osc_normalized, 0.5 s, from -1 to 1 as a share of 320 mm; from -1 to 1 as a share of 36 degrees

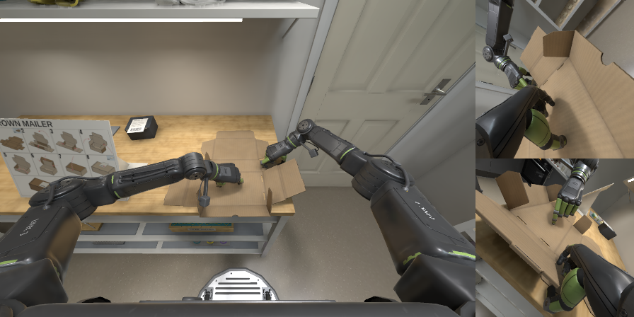R 552 -157 859, -2 8 -100, -19 98 8, 29, tips 16 16 107, 16 77 108, 6 44 74, -10 40 66, -22 39 59. L 450 29 876, 28 4 -96, -18 98 -1, 43, tips 10 -6 124, 14 -85 125, 6 -44 73, -10 -41 65, -21 -39 58. Base. Head 0 48. Camera 98 -2 1424, 67 0 -74, 0 -100 0

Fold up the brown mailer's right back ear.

[0.003, -0.009, 0.003, 0.000, 0.000, 0.000, 0.42, 0.000, 0.003, -0.002, 0.000, 0.000, 0.000, 0.000, 0.000, 0.000, 0.000, 0.000, 0.000, 0.000, 0.000, 0.000, 0.000, -0.001, 0.000, 0.000, 0.000, 0.000, 0.02, 0.000, 0.000, 0.000, 0.000, 0.000, 0.000, 0.000, 0.000, 0.000, 0.000, 0.000, 0.000, 0.000, 0.000, 0.000, 0.000, 0.000, 0.000, 0.000, 0.000]
